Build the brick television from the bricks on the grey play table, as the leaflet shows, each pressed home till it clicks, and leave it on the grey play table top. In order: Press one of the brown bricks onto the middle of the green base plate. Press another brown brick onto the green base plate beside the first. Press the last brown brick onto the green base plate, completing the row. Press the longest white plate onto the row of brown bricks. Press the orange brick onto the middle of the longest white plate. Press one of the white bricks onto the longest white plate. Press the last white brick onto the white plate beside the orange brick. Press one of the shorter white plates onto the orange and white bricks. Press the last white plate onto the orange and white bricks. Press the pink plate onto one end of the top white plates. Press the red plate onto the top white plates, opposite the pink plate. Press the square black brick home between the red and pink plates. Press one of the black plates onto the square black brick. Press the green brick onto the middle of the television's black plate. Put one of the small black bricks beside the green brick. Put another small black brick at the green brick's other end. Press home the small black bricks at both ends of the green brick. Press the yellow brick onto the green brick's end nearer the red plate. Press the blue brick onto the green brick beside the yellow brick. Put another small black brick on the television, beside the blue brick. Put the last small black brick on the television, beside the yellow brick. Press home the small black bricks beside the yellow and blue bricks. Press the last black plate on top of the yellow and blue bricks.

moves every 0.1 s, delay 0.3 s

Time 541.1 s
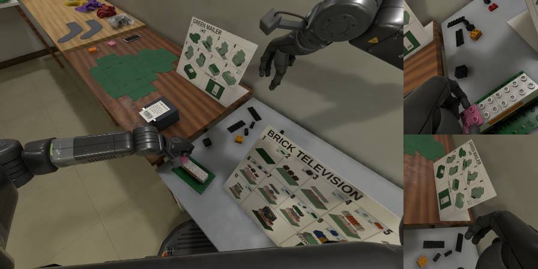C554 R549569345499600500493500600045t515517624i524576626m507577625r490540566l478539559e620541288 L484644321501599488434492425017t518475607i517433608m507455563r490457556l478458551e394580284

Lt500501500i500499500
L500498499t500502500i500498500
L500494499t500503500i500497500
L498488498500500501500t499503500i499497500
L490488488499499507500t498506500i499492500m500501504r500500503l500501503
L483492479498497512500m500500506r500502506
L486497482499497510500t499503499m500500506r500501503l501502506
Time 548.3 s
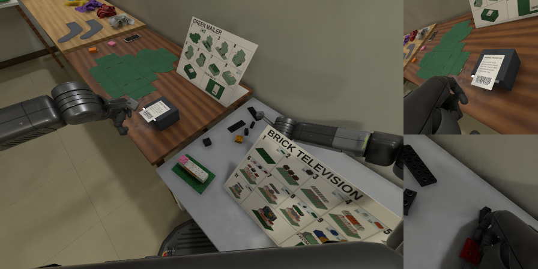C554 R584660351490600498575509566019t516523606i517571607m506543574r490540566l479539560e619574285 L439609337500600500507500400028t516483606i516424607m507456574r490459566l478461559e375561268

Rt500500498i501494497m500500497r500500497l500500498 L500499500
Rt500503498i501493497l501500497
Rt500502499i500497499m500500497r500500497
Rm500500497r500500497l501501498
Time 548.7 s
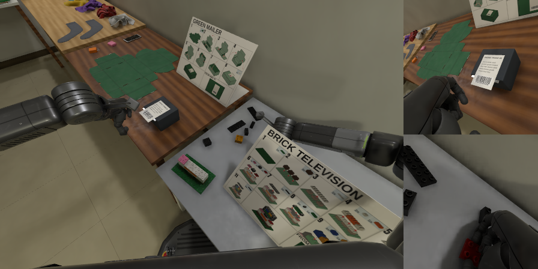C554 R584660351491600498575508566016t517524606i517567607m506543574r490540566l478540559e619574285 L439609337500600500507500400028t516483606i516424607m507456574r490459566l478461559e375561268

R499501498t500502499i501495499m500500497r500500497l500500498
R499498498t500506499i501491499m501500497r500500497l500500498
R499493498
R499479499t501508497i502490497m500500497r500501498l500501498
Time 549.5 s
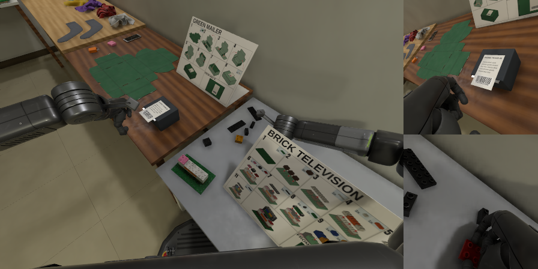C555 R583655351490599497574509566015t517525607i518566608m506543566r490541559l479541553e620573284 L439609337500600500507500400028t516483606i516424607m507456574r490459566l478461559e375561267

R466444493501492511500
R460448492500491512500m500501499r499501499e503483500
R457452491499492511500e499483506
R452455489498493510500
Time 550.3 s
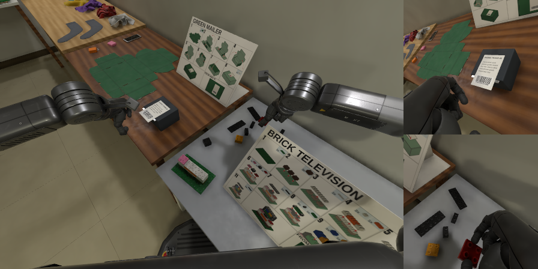C554 R557614345468594494558524578016t518524607i517566608m506545563r490542556l478542551e624559283 L439609337500600500507500400028t516483606i516424607m507456574r490459566l478461559e375561268

R439488475492506495500
R440499471492507493500e439496544
R443510468493507491500e437487538
R450523464496505490500e437481531
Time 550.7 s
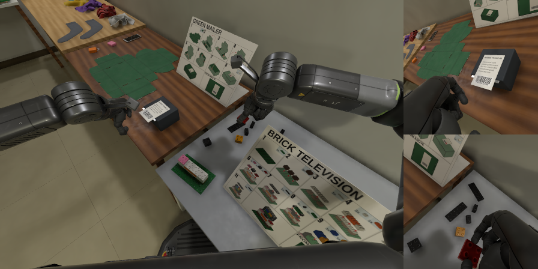C554 R534604338467593486558532575016t518524607i517566608m506545563r490542556l478542551e612556297 L439609337500600500507500400028t516483606i516424607m507456574r490459566l478461559e375561268

R459532462500502490500e438482523
R469543461505499492500e443498516
R478547463509496494500e448507511
R486549466510494496500e454513507
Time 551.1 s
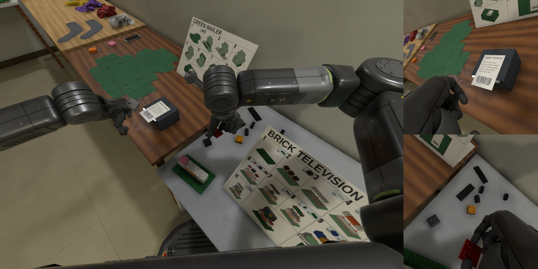C554 R512610324477596482568529568016t518524607i517566608m506545563r490542556l478542551e587552312 L439609337500600500507500400028t516483606i516424607m507456574r490459566l478461559e375561268

R492543474510494497500e462518503
R497527484e479514501
R500510493503498500500
R501500499
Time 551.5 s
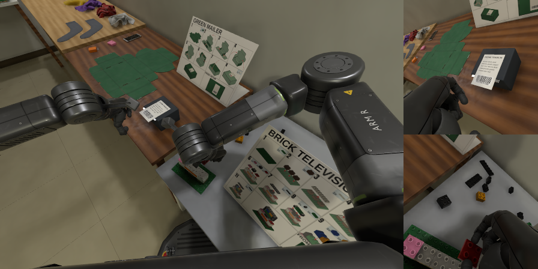C555 R504628311487599492566515574016t518524607i517566608m506545563r490542556l478542551e566552317 L440608337500600500507500400028t516483606i516424607m507456574r490459566l478461559e376561268

R501499499500500500500t499510496r500501500
hold
hold
R501511496501499500500
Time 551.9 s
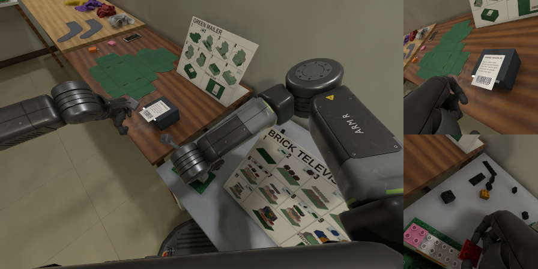C554 R504633308487599496564511576016t518524607i517566608m506545563r490542556l478542551e561556318 L440608337500600500507500400028t516483606i516424607m507456574r490459566l478461559e376561268

R501521493503498500500
R501518494
R500506497
hold
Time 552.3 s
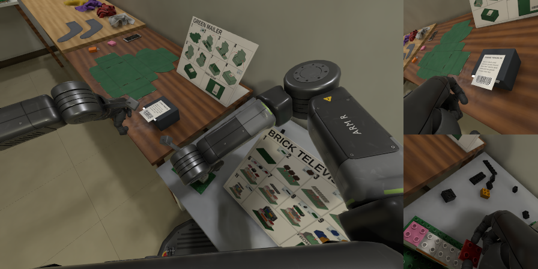C554 R504636308488599497563510577016t517524608i517566608m506545563r490543556l478542551e560557318 L440608337500600500507500400028t516483606i516424607m507456574r490459566l478461559e376561268

hold
R501499500
hold
hold
R502500500
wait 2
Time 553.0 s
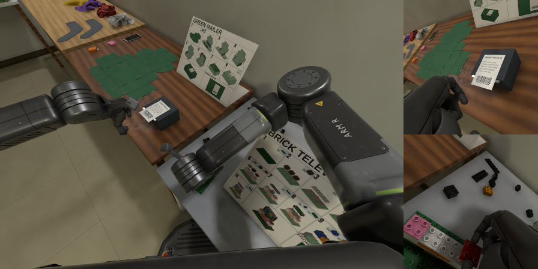C554 R503639307488599498563509577016t517524608i517566608m506545563r490543556l478542551e558560317 L439608337500600500507500400028t516483606i516424607m507456574r490459566l478461559e376561268

hold
R501503498500501500500
R500507497500502501500
R500508497
R501506498
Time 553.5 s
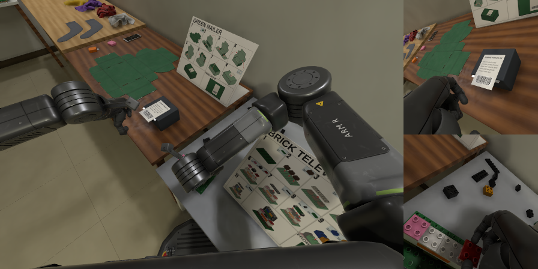C554 R504640307488599498563509577016t517524608i517566608m506545563r490543556l478542551e559560317 L440608337500600500507500400028t516483606i516424607m507456574r490459566l478461559e376561268

R501504499
R501503499
R501502499
R501502499
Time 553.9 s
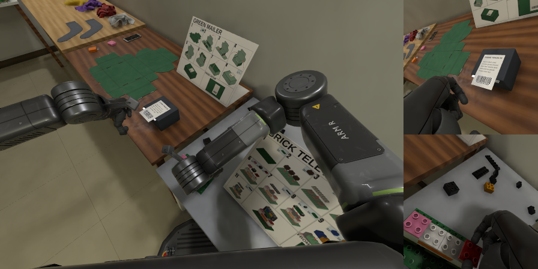C554 R504643306487599498564510576016t517524608i517566608m506545563r490543556l478542551e558562317 L440608337500600500507500400028t516483606i516424607m507456574r490459566l478461559e376561268

hold
hold
Rt500507497i502491496
R501499499t500503499i501497499
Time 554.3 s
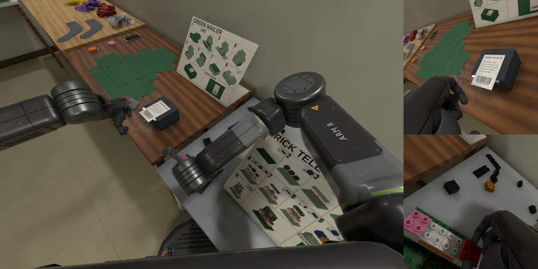C554 R504644306487599498564510576016t517524608i517566608m506545563r490543556l478542551e558563317 L440608337500600500507500400028t516483606i516424607m507456574r490459566l478461559e376561268

Rt500499500i500501500
R501498499
R501493499t499497500i499502500
R499488497499500500500t499497500i499503500
R491488488494499499500t499495500i499507500m500499503r500499502l500499502
R484492478488498499500t499495499i499508499m500498507r500497504l501498503
R487497482490498499500m500498507r500498507l501498505
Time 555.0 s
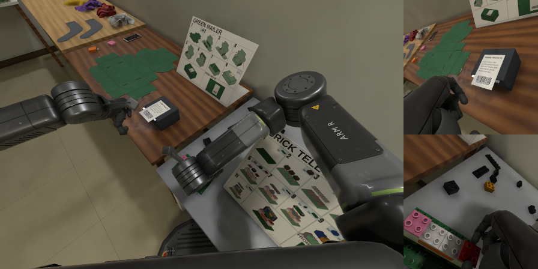C555 R504642306487599498564510576019t516522608i517568608m506545563r490543556l478542551e558563317 L440608337500600500507500400028t516483606i516424607m507456574r490459566l478461559e376561268

R495501492t501499499m500500506
R501503499t501500500m500500505r500500504
R502505500l500500502
R502507500m500500502r500500502
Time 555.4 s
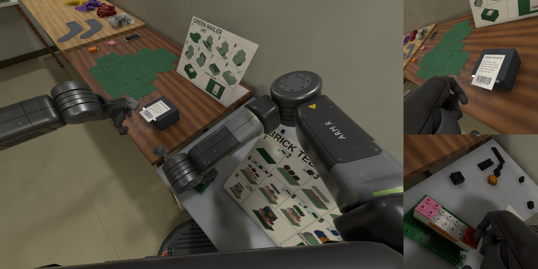C554 R499640300489598487563518576027t515517607i516576608m506543570r490540562l479539555e555562317 L440608337500600500507500400028t516483606i516424607m507456574r490459566l478461559e376561268

R501508498499499500500r500500502l500500502
R501510497
R501511497
R501511497i500501503l501500501
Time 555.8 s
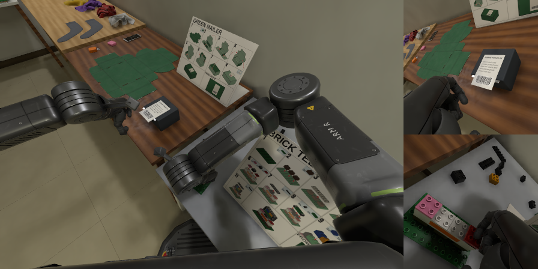C554 R499642300489598487563517576027t516517607i516576607m506543574r490540565l478539558e555563317 L440608337500600500507500400028t516483606i516424607m507456574r490459566l478461559e376561268

R501508498i499502504
R500499498i499503505
R500490499498501501500
R501487499i499503504
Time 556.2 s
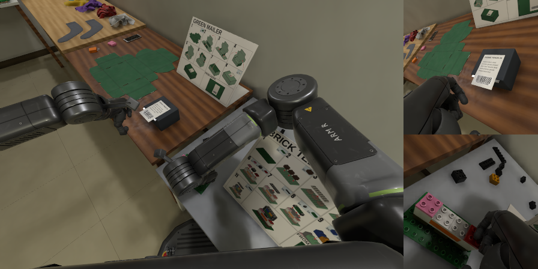C554 R499643300490599488562516577027t516517607i517574604m506543574r490540566l479539559e554564317 L439608337500600500507500400028t516483606i516424607m507456574r490459566l478461559e376561268

R501488500i500501501
R501493499i500499499
Ri501498498
hold
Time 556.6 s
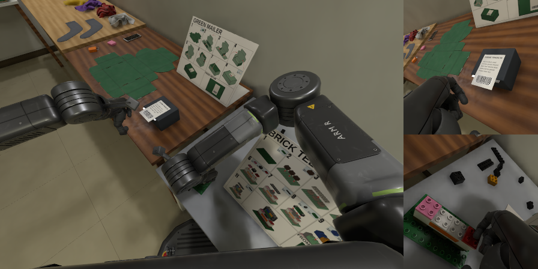C555 R499640300489599487563517576028t516517607i516578610m506543574r490540566l479539560e554562317 L440608337500600500507500400028t516483606i516424607m507456574r490459566l478461559e376561268

Ri500500499
hold
Lt500500501i500499502m500500501
Lt501504508i500493510m499499511
Lt503513515i503482516m498491532
Lt499523515i503475513m499462546
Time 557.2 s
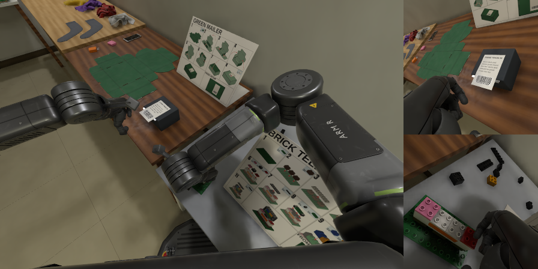C555 R499639300489598486563518576028t516517607i516577608m506543574r490540566l479539560e555562317 L440608337500600500507500400028t516483606i516424608m507456574r490459566l478461559e376561268

Lt498522508i505481505m501441536
Lt500514501i506492500m502457517
Lt499507499m501475501
Lm500490499
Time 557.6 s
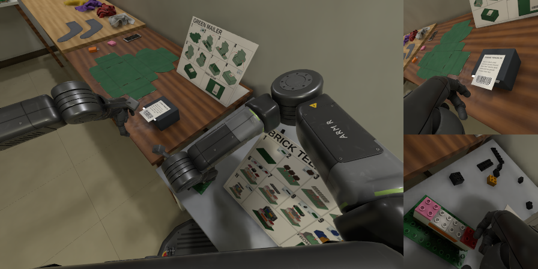C554 R499639300489598486563518576028t516517607i516577608m506543574r490540566l479539560e555562317 L440608337500600500507500400071t517502624i518398625m504433619r490459566l478461559e376561268

Lm500493499
hold
hold
R504484502501499500500
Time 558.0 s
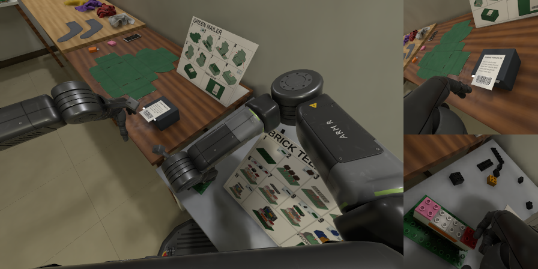C554 R499639300489598486563518576028t516517607i516577608m506543574r490540566l479539560e555562317 L440608337500600500507500400096t515512623i524396625m506395625r490459566l478461559e376561268

R508468506501497500500
R518458515502495499500
R529459523502493498500 L503499499500501500500t500497501i500503501m500503500
R536461531503492498500 L514503501500509500500t500492501i500508500m500509500
R539463533503492498500 L528507504500518500500t500489501i500511500m500512500
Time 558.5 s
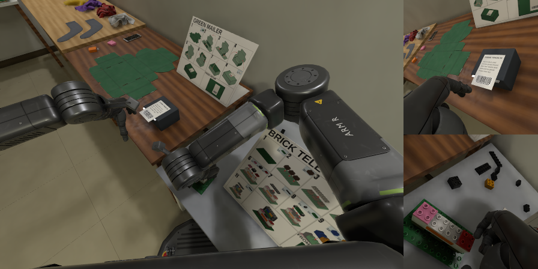C555 R500633301489599487561517577028t516517607i516577608m506543574r490540566l479539560e557557318 L440608337500600500507500400096t515512623i524396625m506394625r490459566l478461559e376561268

R539464534504492498500 L544514507500526501500t500488500i500510499m500512500e514506521
R539464535504493498500 L556519509500530501500t500488500i500511500m500512500e522509530
R539465535503493498500 L562524510500531500500t500488500i500513500m500512500e528513534
R540465535503493498500 L564528510500531499500t500486500i500513500m500512500e533516534
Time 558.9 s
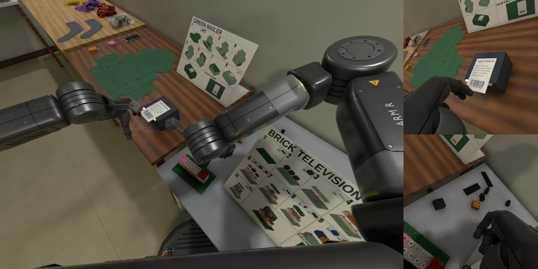C554 R513618312493599489554513584028t516517607i516577608m506543574r490540566l479539560e575543316 L445610338500600500495500400086t515504624i524405626m506402625r490459566l478461559e377562270

R541465534504492498500 L564530511501530499500t500497500i500501500m500501500e537516534
R540466534504492498500 L564530511501529500500t500492500i500502500m500503500r500500499l501500499
R537472531503493498500 L561532510501529500500t500498500i500503500m500505500r500501500l501500500
R533475528503494498500 L560532509500529499500t500497500i500504500m500505500
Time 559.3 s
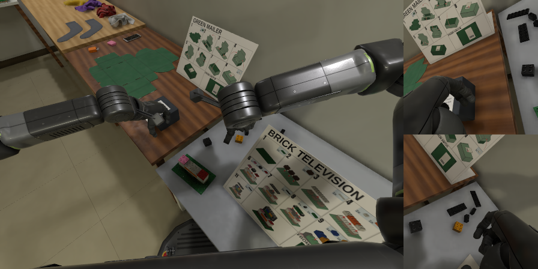C555 R528604327496600493545508589028t516517607i516577608m506543574r490540566l479539560e595533307 L467620342500600499455499411055t515489624i524420625m506418625r490459566l478461559e387567282

R527481523503494499500 L555532509500527499500t500498500m500501500
R521485518503495499500 L549531508501524499500t500490499i500504500m500503499r500499498l500500499
R511491510 L535529506501518500500t500499500i500501500m500501500r500499500l500500501
L522526503501512500500t500502500i500499500r500500501l500500501
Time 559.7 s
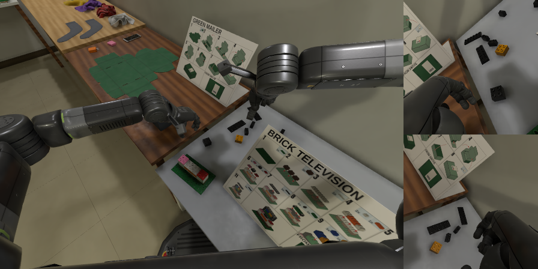C555 R543592340499600497536503593028t516517607i516577608m506543574r490540566l479539560e609530295 L492632347499600500423499436046t515484624i524423625m506423625r490460566l479461559e405573295

L509516501
R498499498 L502506500500502499500
hold
hold
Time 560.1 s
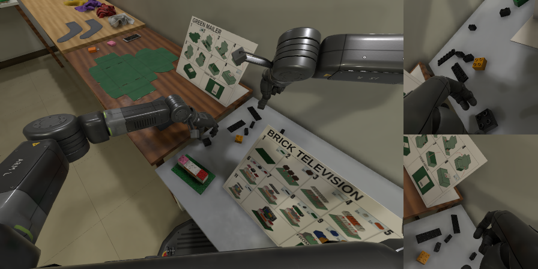C555 R549588345500600500532500595028t516517607i516577608m506543574r490540566l479539560e613530291 L507644349499600500409499459042t515480624i524425625m506424625r490460566l479461560e420579301

R500499499
hold
hold
R497499498
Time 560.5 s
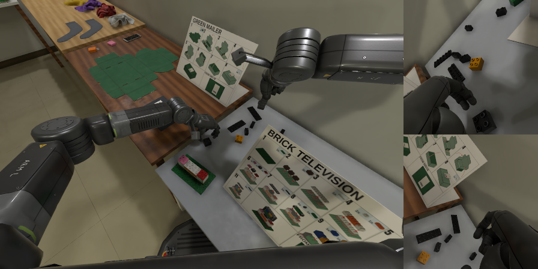C555 R549588345500600500532500595028t516517607i516577608m506543574r490540566l479539560e614530291 L508646350500600500408500461044t515482624i524424625m506424625r490460566l479461560e422580301

hold
hold
hold
R499498499 L498508499e501501500
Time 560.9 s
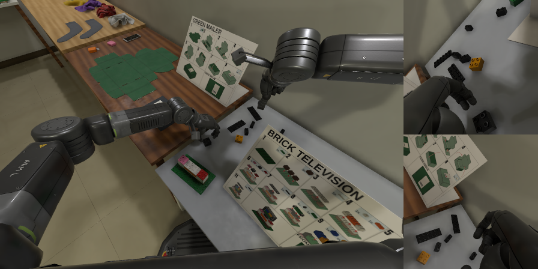C555 R549588345500600500532500595028t516517607i516577608m506543574r490540566l479539560e614530291 L508646350500600500408500460044t515482624i524424625m506424625r490460566l479461560e422580301

L498517499
L498521498
L499516499t500497500i500503500m500503500
L499509499t500492500i500508500m500508500
L499503499t500488500i500512500m500512500
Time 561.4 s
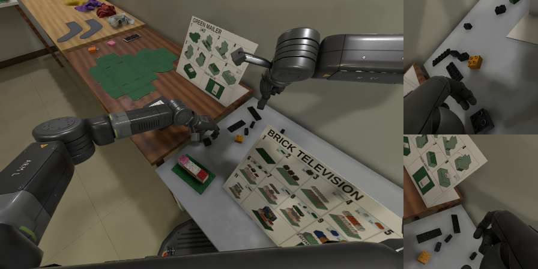C555 R548588345500600500532500595028t516517607i516577608m506543574r490540566l479539560e614530292 L508650350500600500408500460044t515482624i524424625m506424625r490460566l479461560e422581300

Lt500489500i500512500m500512500
Lt500496499i500502499m500502499
Lt501484495i499506498m500505497r500500497l500500498
Lt503472490i498511496m500510495
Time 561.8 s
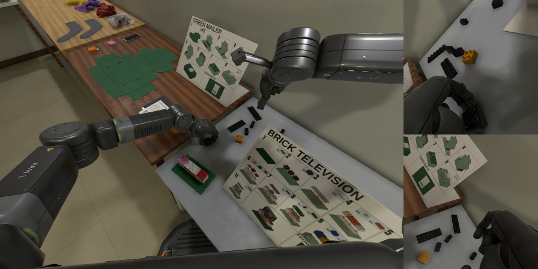C555 R548588345500600500532500595028t516517607i516577608m506543574r490540566l479539560e614530291 L508654349500600500408500460030t515475624i524431626m506431625r490460566l479461560e424584300

Lt503471489i498514495m499513494r500500497l501500497
Lt503470489i498517495m499516494r500500497
Lr500500497l501499498
R500500501500501500500 L499496499r500500497l500500498
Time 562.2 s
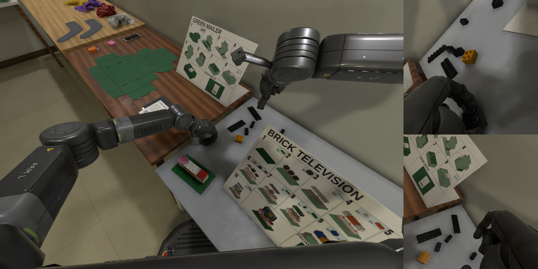C555 R548588345500600500532500595028t516517607i516577608m506543574r490540566l479539560e614530292 L508654350500600500408500460027t515473624i524432625m506432625r490460564l479461558e424584300

R504507511500508502500 L499480499r500500497l500500498
R510517523500516504500 L498463496500499500500
R516532534501522506500 L492456481500492500500r500499497l500499498
R519544541501524506500e488520516 L485460461500484500500e480488498
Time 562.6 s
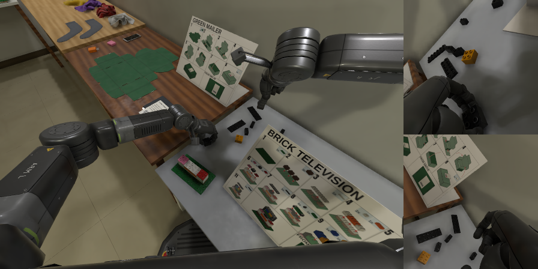C555 R549588345500600500532500595028t516517607i516577608m506543574r490540566l479539560e614530292 L508654349500600500408500460026t515473624i524433625m506433625r490460561l479460555e423584300

R520550543502524506500e485523518 L478469445500479500500e457491483
R519551543503522505500 L475476438500478499500r499499499l500499498e459500478
R519552543503521505500 L474481439500479499500e466505477
R519552543503521504500 L479484446500481500500
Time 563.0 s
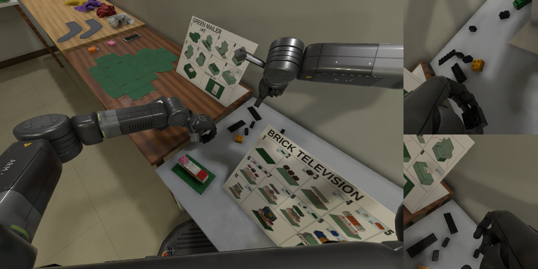C555 R554600358493600501556504583028t516517607i516577608m506543574r490540566l479539560e610536296 L505640342499600500413499451026t515473624i524433625m506433625r491459558l479459553e414577299

R520553543504522504500 L485497460499486500500t504470489r500498499
R519554542504521504500 L490512475499491500500
R518552539504520504500 L495514488499496501500
R515547533504518503500 L498506495
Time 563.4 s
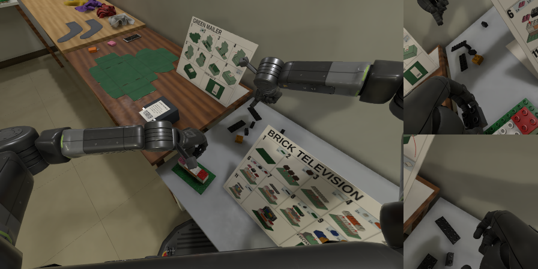C554 R562621376487599506578506563028t516517607i516577608m506543574r490540566l479539560e603547304 L496631320500600501430501428026t515473624i524433625m506433625r490459557l478458551e400578290

R510539523504513502500
R506531514503508501500
R503518507502504501500
hold
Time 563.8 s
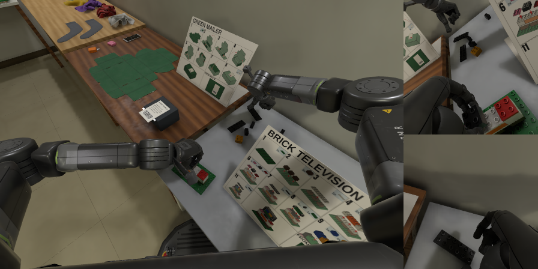C555 R569643392485598514592509539028t516517607i516577608m506543574r490540566l479539560e589562311 L494635313500600501436501423026t515474624i524433625m506433625r490457556l478458551e399583287

R500499500501501500500
hold
hold
hold
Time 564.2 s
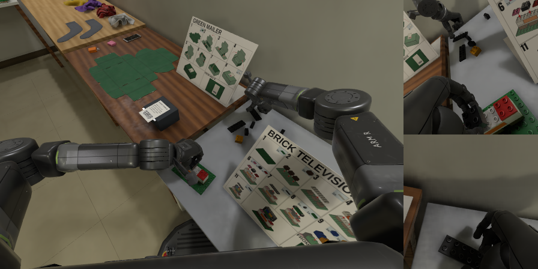C555 R571651396484597518594509532028t516517607i516577608m506543574r490540566l479539560e581569312 L494635313500600500436500423026t515474624i524433625m506433625r490457556l478458551e399583287

L500505500500500499500
L500509499499500498500
L500510499
L500507500
L500505499
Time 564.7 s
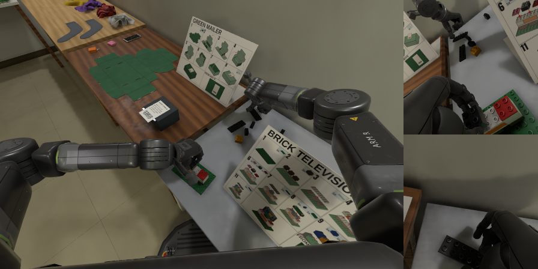C555 R571651396485597518594509532028t516517607i516577608m506543574r490540566l479539560e581569312 L494635313500600500436500423026t515474624i524433625m506433625r490457556l478458551e399583287

L500503499
L500502499
L500502499
L499504499
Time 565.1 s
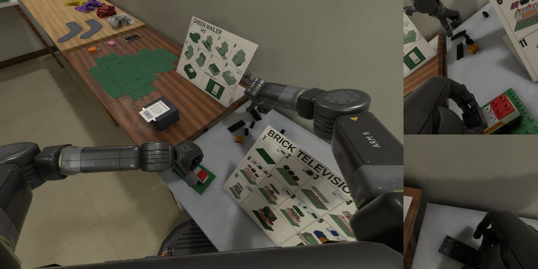C555 R571651396485597518594509532028t516517607i516577608m506543574r490540566l479539560e581569312 L494639313501600499436500423026t515474624i524433625m506433625r490457556l478458551e399585285

L498507499
L498510499499500501500
R499499499 L498511499
L497509499
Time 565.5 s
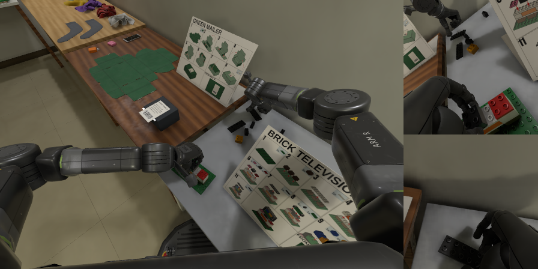C555 R571651396485597518594509532028t516517607i516577608m506543574r490540566l479539560e581569312 L494640313502600500436501423026t515474624i524433625m506433625r490457556l478458551e399586285

hold
L497509499499499501500
hold
hold
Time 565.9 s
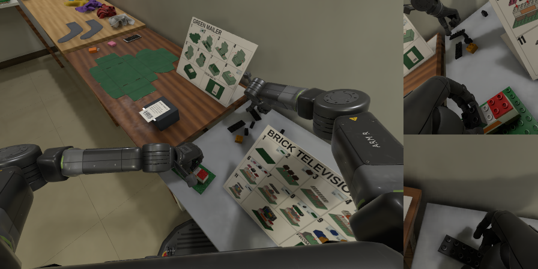C554 R571651396485597518594509532028t516517607i516577608m506543574r490540566l479539560e581570313 L494641314502600499436501423026t516474624i524433625m506433625r490457556l478458551e399586285

R502503502500498500500 L498504499t501484496i499508498m500507498
R503507504500497500500 L500500500500500500500t501500500i500501500m500501500
R503512503500497500500 L500500500t500501500i500499500m500499500
R500512501 Lt500501500i500498500m500498500
R499513499 Lt500500499i500497500m500498500
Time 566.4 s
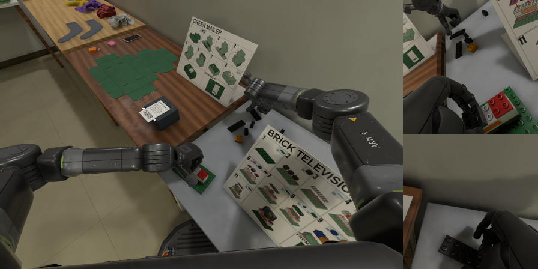C554 R571652397485597518594509533028t516517607i516577608m506543574r490540566l479539560e581570312 L494641314501600499436500423027t516474624i524433625m506433625r490457556l478458551e399586285

R500512498 L499496498t500501500i500497500m500497500e499496502
R500509499 L500481499t500508500i500493500m500492500r500502504l500500502e499488506
R500506499t500503500i500497500 L498464500500498500500t499507500r500501504l500501503e497481508
Rt501509500i501492501 L489450501500493500500t499504500m500496500r500502507l501502506e491475505
